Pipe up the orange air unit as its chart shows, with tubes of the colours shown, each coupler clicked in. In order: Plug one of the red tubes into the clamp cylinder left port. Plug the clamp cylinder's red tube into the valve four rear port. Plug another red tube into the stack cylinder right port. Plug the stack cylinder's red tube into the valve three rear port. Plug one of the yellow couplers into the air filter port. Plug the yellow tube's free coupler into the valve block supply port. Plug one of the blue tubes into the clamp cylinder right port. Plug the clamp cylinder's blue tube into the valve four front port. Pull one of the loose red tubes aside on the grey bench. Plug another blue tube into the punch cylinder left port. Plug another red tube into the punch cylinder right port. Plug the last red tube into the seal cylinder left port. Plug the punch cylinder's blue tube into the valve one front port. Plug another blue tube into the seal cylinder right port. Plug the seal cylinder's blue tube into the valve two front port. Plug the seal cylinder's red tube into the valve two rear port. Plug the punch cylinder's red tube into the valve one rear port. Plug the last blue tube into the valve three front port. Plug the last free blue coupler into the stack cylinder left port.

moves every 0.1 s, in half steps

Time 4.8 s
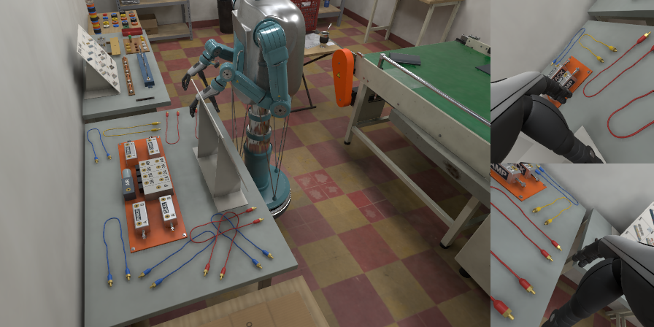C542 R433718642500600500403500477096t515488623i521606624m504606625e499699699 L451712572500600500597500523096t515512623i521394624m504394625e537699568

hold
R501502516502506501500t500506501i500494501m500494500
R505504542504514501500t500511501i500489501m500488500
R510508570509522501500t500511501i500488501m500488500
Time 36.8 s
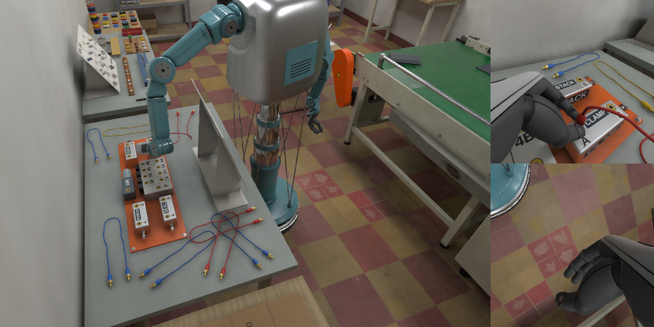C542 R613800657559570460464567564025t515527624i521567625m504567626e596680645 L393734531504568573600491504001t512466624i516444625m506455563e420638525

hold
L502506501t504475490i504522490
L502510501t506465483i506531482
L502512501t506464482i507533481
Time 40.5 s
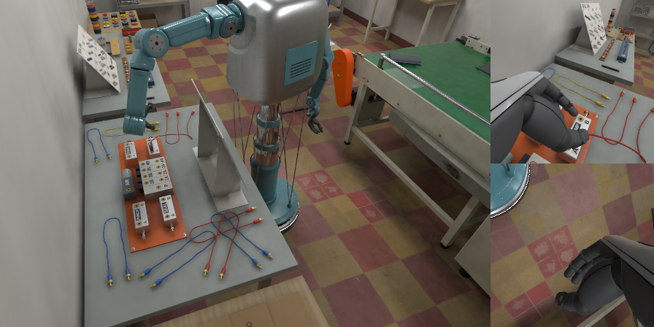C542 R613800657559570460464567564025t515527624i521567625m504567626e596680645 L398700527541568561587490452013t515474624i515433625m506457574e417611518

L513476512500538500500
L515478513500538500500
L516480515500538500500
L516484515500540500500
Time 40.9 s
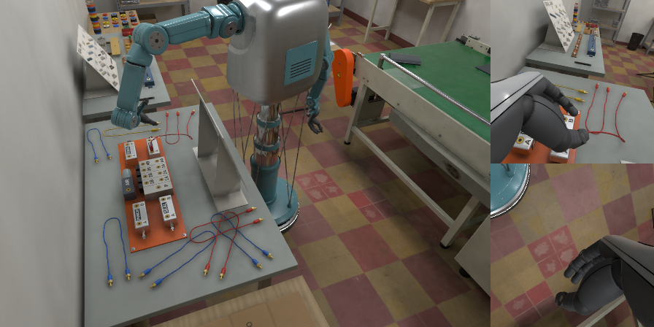C542 R613800657559570460464567564025t515527624i521567625m504567626e596680645 L401696529556569547570490430013t515474624i515433625m506457574e417607518

L516488515500540500500
L518490518501538498500
L518490518501538498500
L520492516500538500500
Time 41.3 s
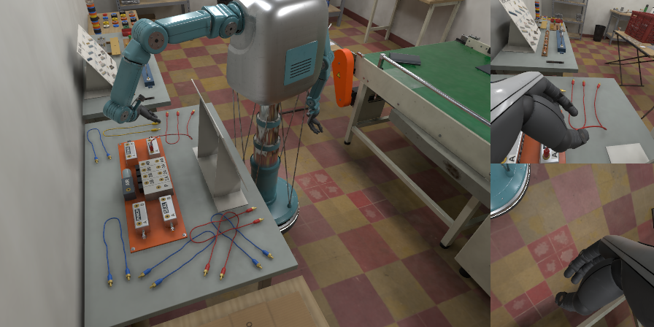C542 R613800657559570460464567564025t515527624i521567625m504567626e596680645 L406694532567568529548490413013t515474624i515433625m506457574e417605519

L520494516502538501500
L520496518502536501500
L516498515500530500500
L512500510500522500500
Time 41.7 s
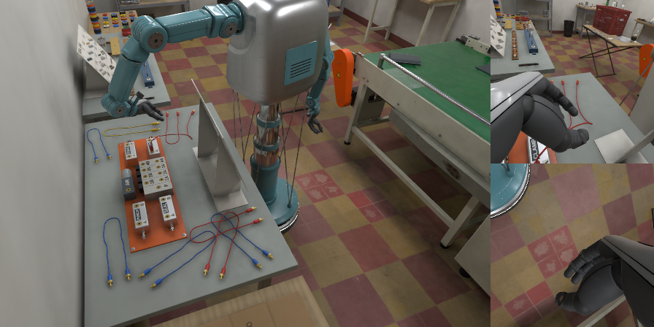C542 R613800657559570460464567564025t515527624i521567625m504567626e596680645 L410693534572569512526491404013t515474624i515433625m506457574e417604519

L507500504
hold
hold
hold
B504501500
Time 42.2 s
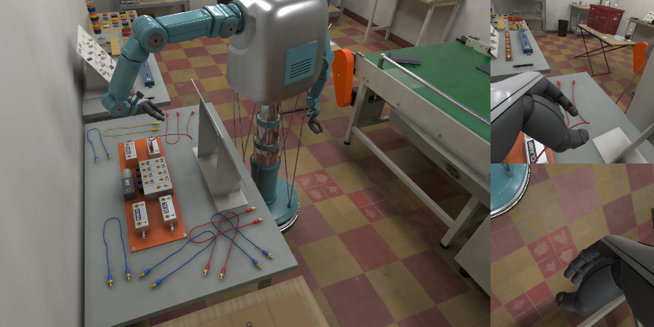C542 R613800657559570460464567564025t515527624i521567625m504567626e596680645 L410693535572569511523491403013t515474624i515433625m506457574e417604519

B515507501
B529514502
R495498503 B539518503
B541519503
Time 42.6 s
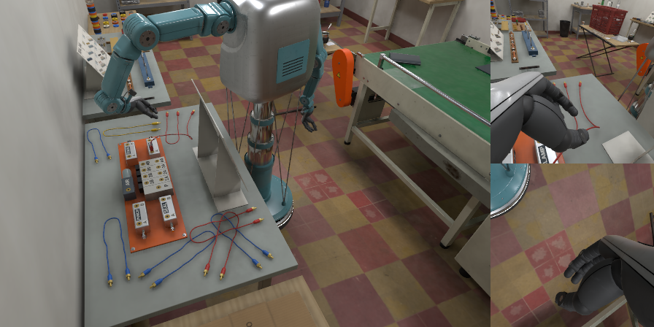C542 R602800663559570460463567564025t515527624i521567625m504567626e585680651 L400693539572569511524491403013t515474624i515433625m506457574e407604524

B534516502
B519509501
L505498497
L507498498500500500500
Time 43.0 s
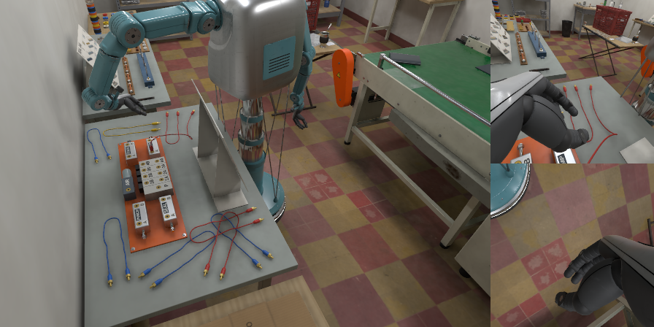C542 R592800669560570460463568564025t515527624i521567625m504567626e575680656 L390693544572568511524491403013t515474624i515433625m506457574e397604529

hold
hold
hold
hold
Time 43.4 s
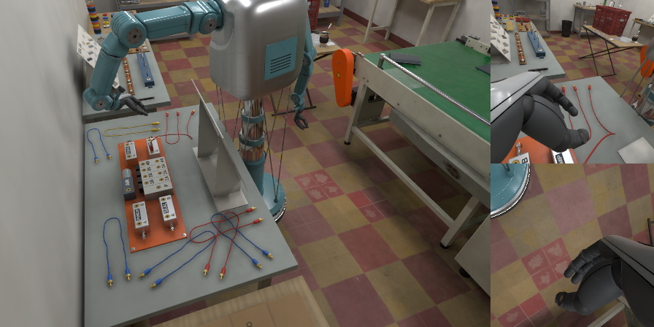C542 R593800668560570460463567564025t515527624i521567625m504567626e576680656 L391693544572568511524491403013t515474624i515433625m506457574e398604528

hold
hold
L498500499
hold
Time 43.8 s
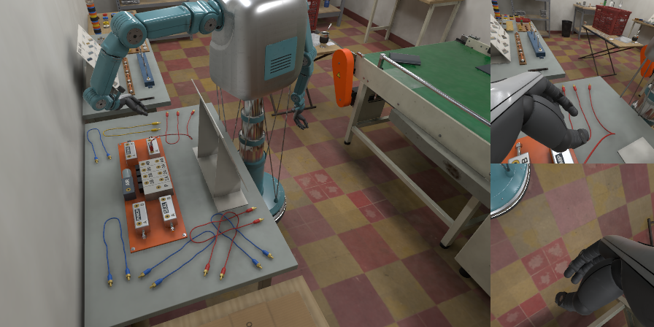C542 R593800668559570460463567564025t515527624i521567625m504567626e576680656 L391693544572568511524491403013t515474624i515433625m506457574e398604528

L502500501
L500496506500508506500
L499492510498516512500
L497494518499524518500
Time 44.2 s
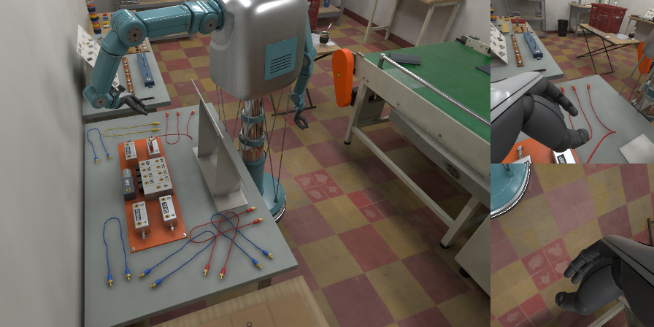C542 R593800668559570460463567564025t515527624i521567625m504567626e576680656 L391693545570571507519491402013t515474624i515433625m506457574e398601528

L497498522499528523500
L497502524501530525500
L499504525503532526500
L499508525503532524500
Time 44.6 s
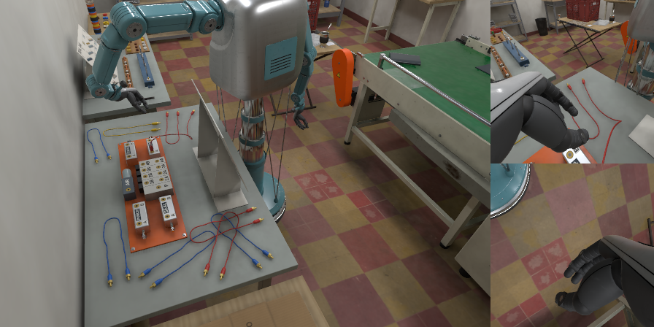C542 R593800668559570460463567564025t515527624i521567625m504567626e576680656 L390693549557582494499493400013t515474624i515433625m506457574e399596528

L500510527505530525500
L501512530507530525500
L503514530508530523500
L503516532508530523500
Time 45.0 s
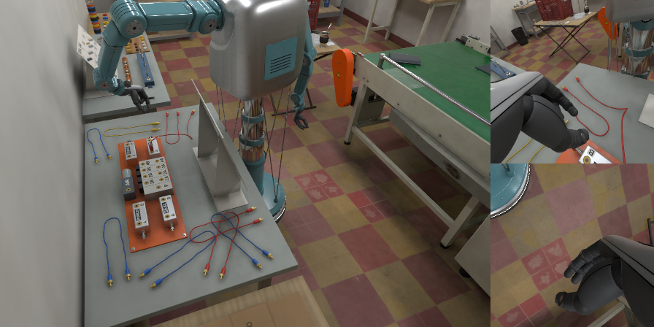C542 R593800668559570460463567564025t515527624i521567625m504567626e576680656 L390696555539591487478495403013t515474624i515433625m506457574e400594528

L504516535510532524500
L507518538512532522500
L511520539513530521500
L513522539515530519500
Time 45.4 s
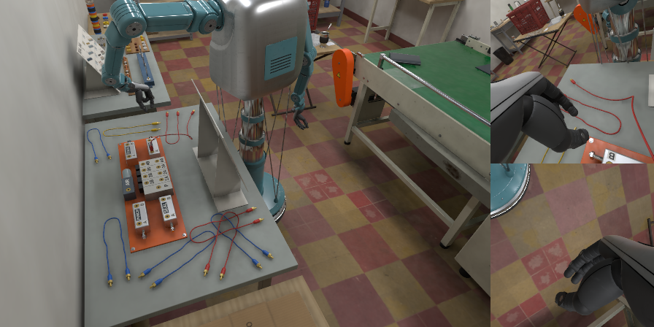C542 R593800668559570460463567564025t515527624i521567625m504567626e576680656 L390700562520597487457497410013t515474624i515433625m506457574e400595528

L514524542515530519500
L516524544517530520500
L520526546518532518500
L523528549518532518500
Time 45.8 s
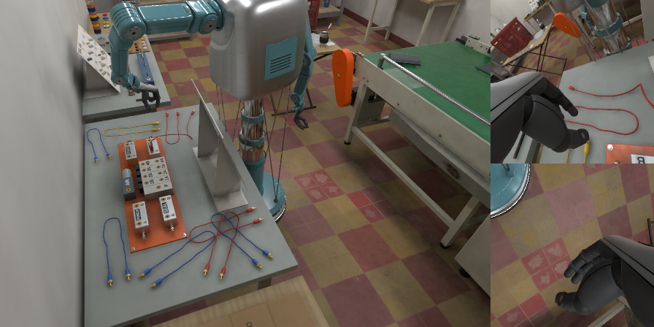C542 R593800668559570460463567564025t515527624i521567625m504567626e576680656 L393706572505600496438500422013t515474624i515433625m506457574e398599529

L525528549518530516500
L527528550521530515500
L529528550521532513500
L532530552521532513500
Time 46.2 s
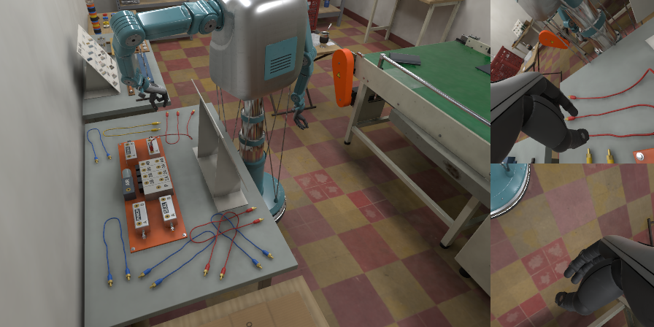C542 R593800668559570460463567564025t515527624i521567625m504567626e576680656 L398712583495599511422503438013t515474624i515433625m506457574e396605530

L534530554522530511500
L536530553524530509500
L536530553524530509500
L537532551523530507500
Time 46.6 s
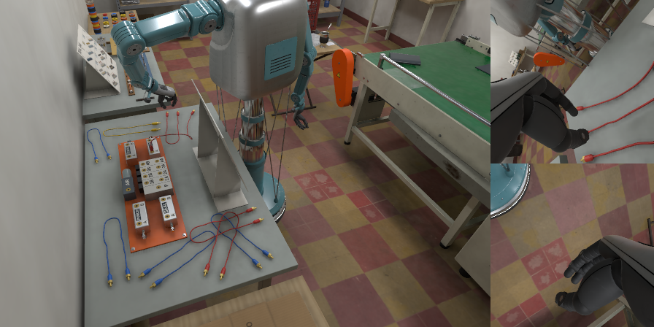C542 R593800668559570460463567564025t515527624i521567625m504567626e576680656 L406718595492595529410505458013t515474624i515433625m506457574e394615533

L536532553523530507500
L535530550524532505500
L535530550524532503500
L534530548525530501500
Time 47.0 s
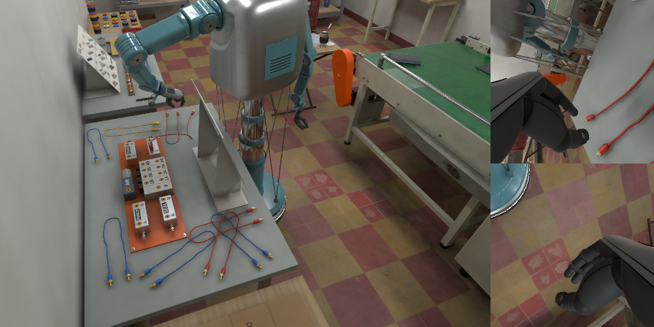C542 R593800668559570460463567564025t515527624i521567625m504567626e576680656 L413724606497589546402507480013t515474624i515433625m506457574e393627538

L534530546525530499500
L531530541525532499500
L530530540525532499500e503554539
L528532540524530497500
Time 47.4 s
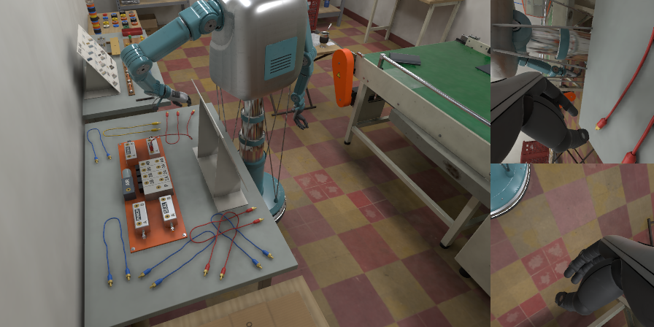C542 R593800668559570460463567564025t515527624i521567625m504567626e576680656 L421730616510579561400509505013t515474624i515433625m506457574e394639545

L527534542520526496500
L523536536514520496500
L516534530509512498500
L509522517
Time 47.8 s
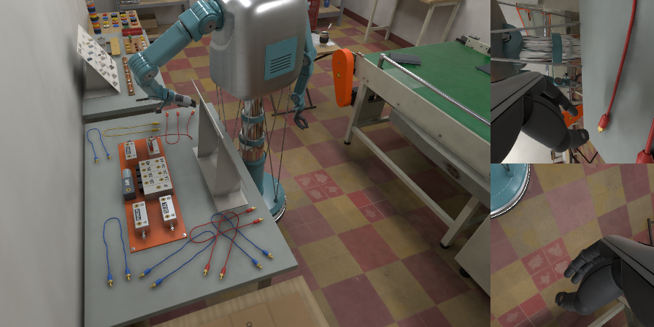C542 R593800668559570460463567564025t515527624i521567625m504567626e576680656 L426737624522571567403510521013t515474624i515433625m506457574e396650554

hold
L500502500500500500500
hold
L500500500
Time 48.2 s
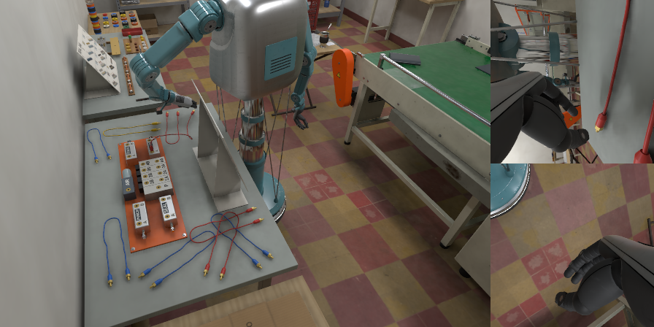C542 R593800668559570460463567564025t515527624i521567625m504567626e576680656 L426738625522570568403510521013t515474624i515433625m506457574e397651555

L500508500
L499522504
L502532509500502500500
L501536511
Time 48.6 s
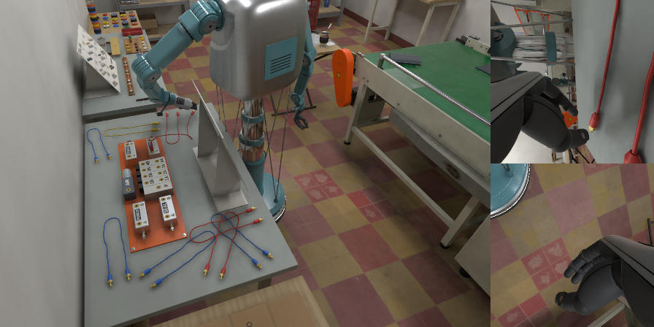C542 R593800668559570460463567564025t515527624i521567625m504567626e576680656 L426742626523570568403510522013t515474624i515433625m506457574e398654557

L501532511
L500522506
L499516502
L501512498
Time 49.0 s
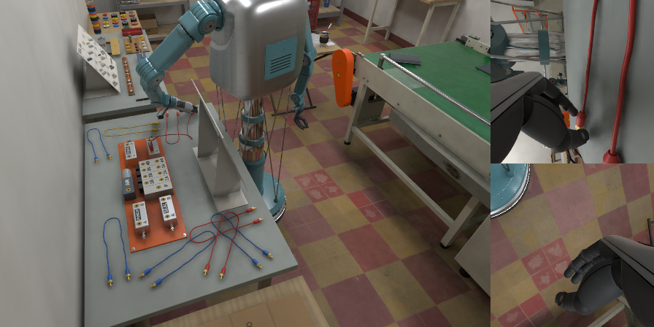C542 R593800668559570460463567564025t515527624i521567625m504567626e576680656 L426747627523570567403510522013t515474624i515433625m506457574e400658561

L501508498
Lt502500501
Lt504500501
hold
Lt505500501
L502504501t504498501i500503500
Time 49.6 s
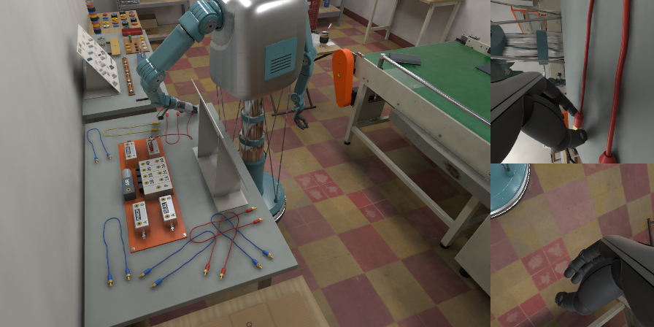C542 R593800668559570460463567564025t515527624i521567625m504567626e576680656 L426748627522570568403510522012t512473624i515433625m506457574e400658561

Lt503495500i500505500
L502506501t503494500i500505500
Lt503494500i500505500
Lt504494500i501505500
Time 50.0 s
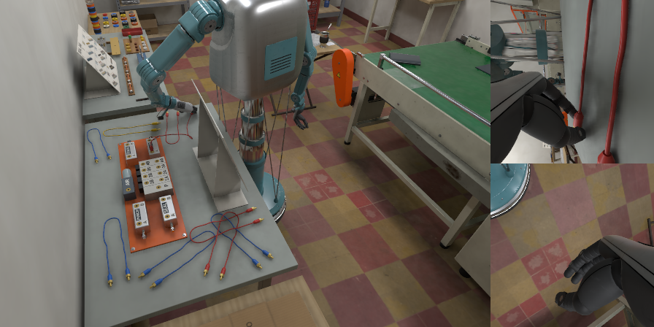C542 R593800668559570460463567564025t515527624i521567625m504567626e576680656 L426748627522570568403509522005t511469625i515439626m506457574e400658561

Lt504494500i501506500
Lt504493500i501506500
Lt504496499i501504499
Lt504490497i501509497m500500498
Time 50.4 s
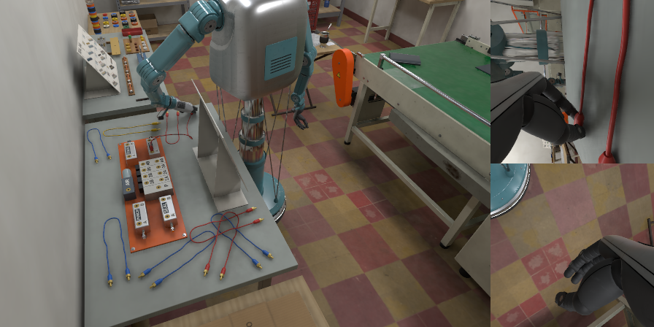C542 R593800668559570460463567564025t515527624i521567625m504567626e576680656 L426748627523570568403510522002t512467625i516441626m506457574e401658561

Lt505484495i503514494m500500497
Lt505483494i503516493m500500497
Lt505482494i503517493m500500497
Li502517494m500500497
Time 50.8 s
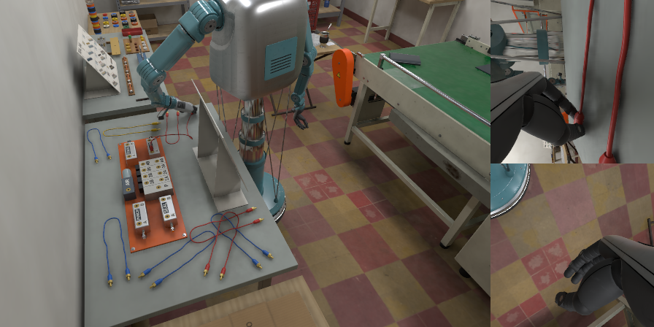C542 R593800668559570460463567564025t515527624i521567625m504567626e576680656 L427748627523570568403510522000t512465624i516442625m506457570e401658561

Lm500500497
hold
Lt504484495m500500497
hold
L498498499
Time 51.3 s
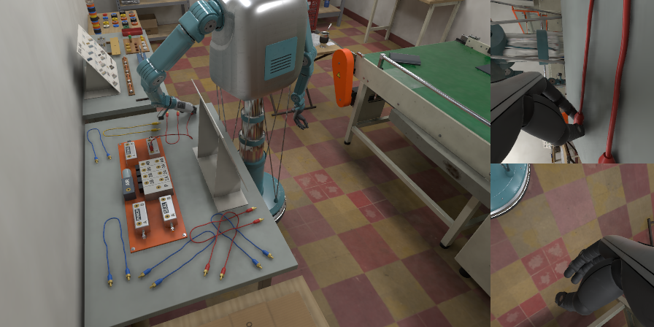C542 R593800668559570460463567564025t515527624i521567625m504567626e576680656 L427748627523570568403510522001t512465624i516442626m507456566e401658561

L498490499m500500497
L500472500t504485496i503514495
L500458500t503490497i501510497m500499498
L500448500t503491498i501508498m500499499
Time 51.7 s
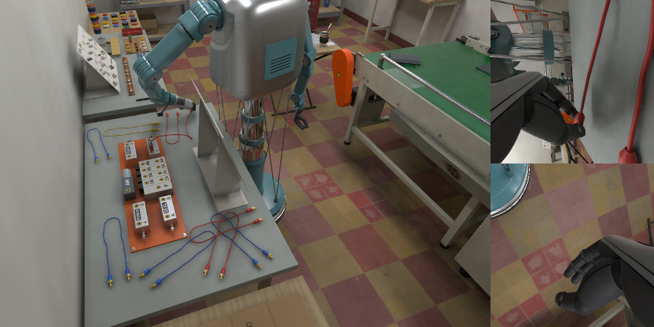C542 R593800668559570460463567564025t515527624i521567625m504567626e576680656 L426742627522570567403510522001t512466625i516442626m507456563e398655559

L500444500i501508497
L500452500
L500466500
L500484500t502491497
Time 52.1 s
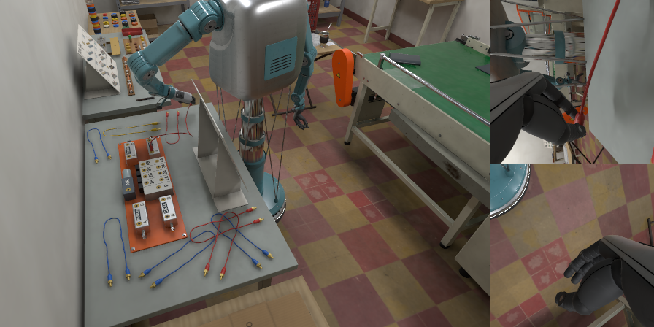C542 R593800668559570460463567564025t515527624i521567625m504567626e576680656 L426733627522571567403510522002t513466625i516442626m507455563e395648554

L500494500
hold
hold
hold
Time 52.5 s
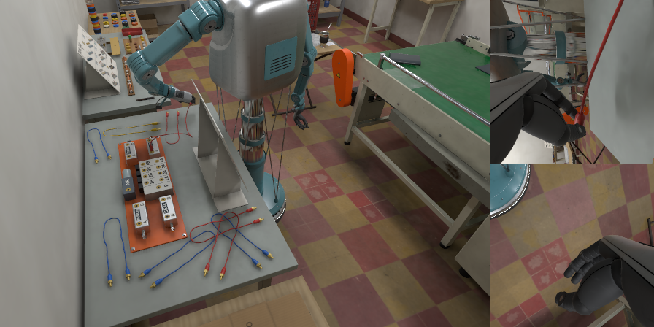C542 R593800668559570460463567564025t515527624i521567625m504567626e576680656 L426733627523570567403510522002t513466625i516442625m507455563e395648554

hold
L500478500
L498454499
L495432496
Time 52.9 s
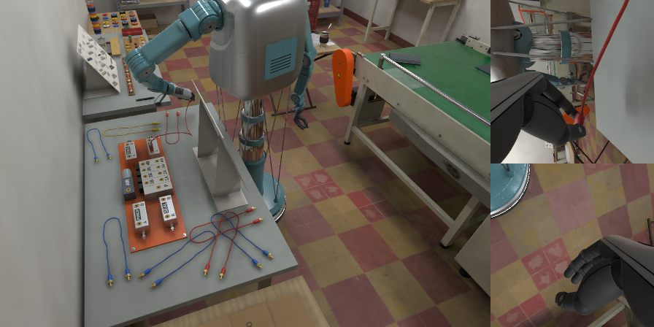C542 R593800668559570460463567564025t515527624i521567625m504567626e576680656 L426726627522571567403510522002t513466625i516442625m507455563e394645552

L494420492
L489414488
L483416480t501489497i501510497
L474424469t501487496i502511496
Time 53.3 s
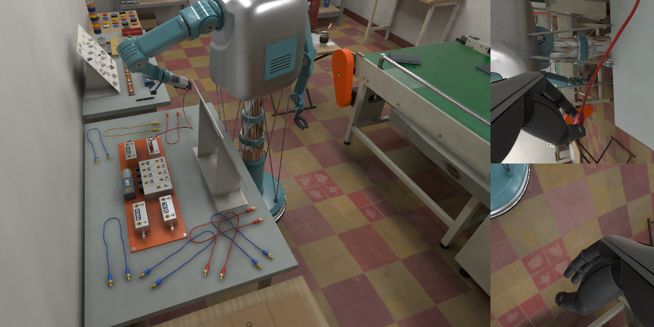C542 R593800668559570460463567564025t515527624i521567625m504567626e576680656 L423709623522571567403510522002t512466624i516442626m507455563e391632545

L464438460t501486496i502513496
L465462462t502484495i502514495
L472482469t503483494i502516494
L484496483t504485496i502514495
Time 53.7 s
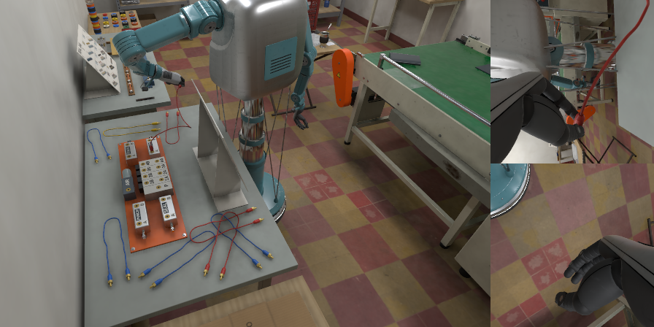C542 R593800668559570460463567564025t515527624i521567625m504567626e576680656 L417702616522570567403510522001t511465624i516443626m507455563e391623539

L494500494t503490498i501510497
Lt503492498i501508497
L500500500
hold
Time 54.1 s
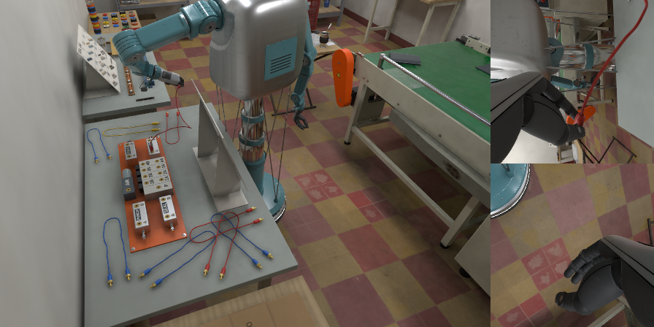C542 R593800668559570460463567564025t515527624i521567625m504567626e576680656 L417702616523570567403510522002t512466625i516442625m507455563e392622539

hold
hold
R500504500e498504499 L500504500
R500516500e496516499 L500518500e500518500
R501534498e494534500 L500534500e500536500
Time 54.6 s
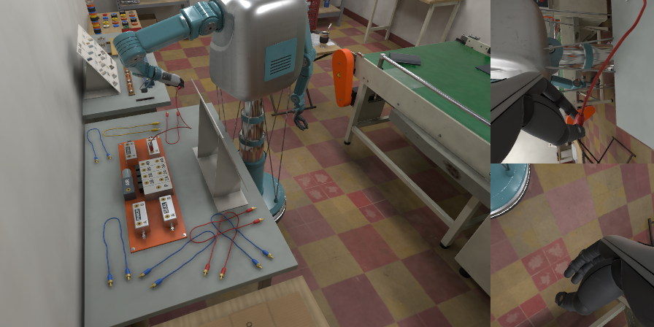C542 R593802668559570460463567564025t515527624i521567625m504567626e575681656 L417704616523570567403510522002t512466625i516442625m507455563e392624539

R501548498e483548507 L500548500e500548500
R500554500e470552516 L500554500e499552502
R500550500e478548512 L500550500e499548502
R500544500e495544503 L500542500e498542499
